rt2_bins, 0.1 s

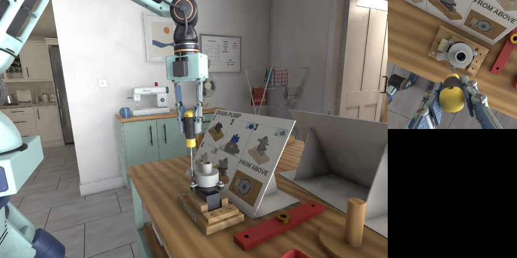R 507 -123 269, 0 0 -100, 68 -73 0, 31. Base. Camera 287 -657 374, 39 90 -20, 91 -40 -4

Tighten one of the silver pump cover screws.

0 128 129 128 128 128 174 214 128 128 128
